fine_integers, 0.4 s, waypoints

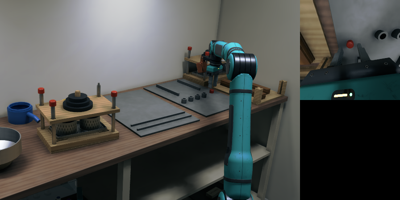R 782 -302 59, 0 0 -100, -45 89 0, 44. Base. Camera -971 903 749, 85 -39 -36, -40 -92 6
78192,-30241,5880,-7268,30550,5,4400,0,0,0

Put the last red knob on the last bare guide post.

78247,-30129,2336,-7269,30566,0,4400,-2,-4,-1
